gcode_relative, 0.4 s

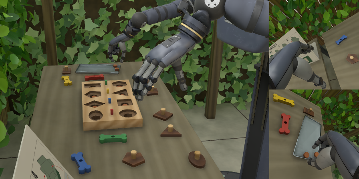R 379 -514 59, 0 1 -100, 77 -64 0, 17, tips 15 24 125, 16 69 125, 6 43 74, -10 40 66, -22 39 59. L 580 309 271, 0 0 -100, -100 9 0, 96, tips 15 12 123, 21 -106 124, 4 -106 125, -13 -107 122, -28 -104 102. Base. Camera 933 959 594, -37 -84 -40, -92 40 1

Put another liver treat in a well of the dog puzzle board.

T1 G91 G1 X-0.5 Y-1.0 Z-2.9 A0.0 B0.0 C0.0 S17.2
